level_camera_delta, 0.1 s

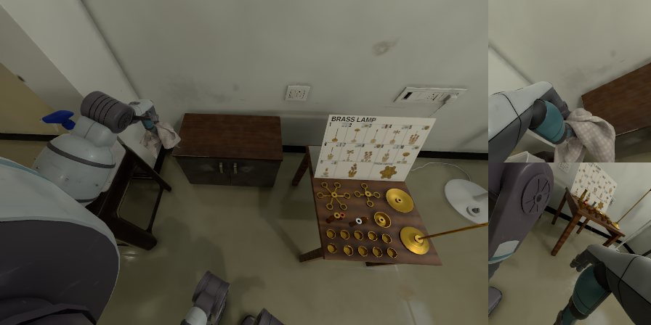R 227 873 -281, 0 100 1, 50 -1 87, 119, tips 21 -14 152, 30 130 154, 6 130 155. L -345 540 495, -2 99 10, 14 10 -98, 0, tips 20 -47 154, 30 -64 155, 6 -61 152. Base. Head 30 58. Camera 1214, 0 85 53, 100 0 0

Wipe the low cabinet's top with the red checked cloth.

Rt500500500i500500500m500500500 L532482478499509499500t506462483i498527487m501508496 B500500500 E499500
